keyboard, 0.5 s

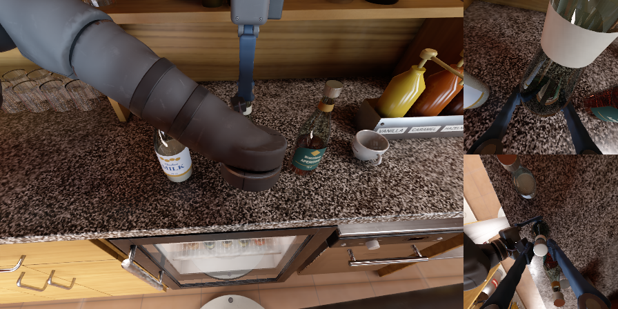R 26 213 354, 0 100 1, 8 -1 100, 30. L 26 402 355, -1 74 67, 100 0 1, 73. Camera 474, 0 76 66, 100 0 0

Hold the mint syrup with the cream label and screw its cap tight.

R> x30 L> x9
